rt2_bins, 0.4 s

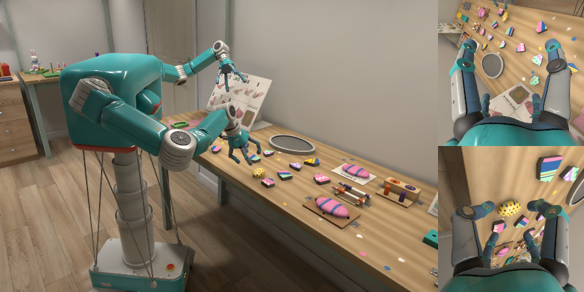R 524 -57 85, 44 19 -88, 88 12 47, 72, tips 0 -42 123, 43 0 123, 0 43 123, -43 0 123. L 420 401 273, 32 -70 -64, -90 -43 1, 126, tips 0 73 123, 73 0 123, 0 -73 123, -73 0 123. Base. Camera 517 -1100 615, -9 90 -42, 99 11 1

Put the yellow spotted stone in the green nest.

0 152 130 96 115 173 106 110 128 128 128 128 128 128 128 128 128 128 128 128 128 128 128 128 128 128 0 128 128 128 128 128 128 128 128 128 128 128 128 128 128 128
